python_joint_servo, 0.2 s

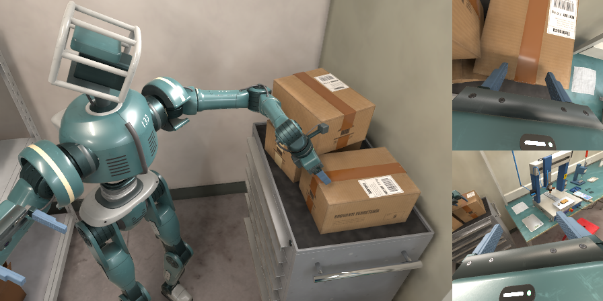R joints -2 54 76 141 -77 94 9, 292 -359 355, 88 34 -34, 37 -93 4, 110. L joints 81 52 -70 98 -132 101 83, 564 362 180, 42 43 -80, 73 -69 2, 77. Torso joints 490. Camera 813 -432 938, -47 59 -65, 79 62 -1
right.servo_j([-0.030, 0.939, 1.320, 2.464, -1.346, 1.638, 0.150])
right.gripper.move(0.110)
left.servo_j([1.408, 0.912, -1.217, 1.708, -2.298, 1.755, 1.449])
left.gripper.move(0.077)
torso.move(0.490)

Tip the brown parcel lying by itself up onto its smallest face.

right.servo_j([-0.030, 0.938, 1.320, 2.463, -1.347, 1.638, 0.148])
left.servo_j([1.377, 0.928, -1.225, 1.723, -2.312, 1.728, 1.463])
